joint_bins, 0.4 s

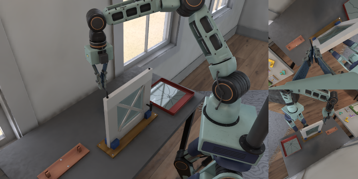R joints -149 -39 -117 85 -34 78 74, 547 83 380, -1 1 -100, -64 -77 0, 3. Torso joints 384. Base. Camera 191 759 934, 23 -76 -61, -95 -31 2

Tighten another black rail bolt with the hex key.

137 134 129 137 134 123 180 0 129 128 128 128
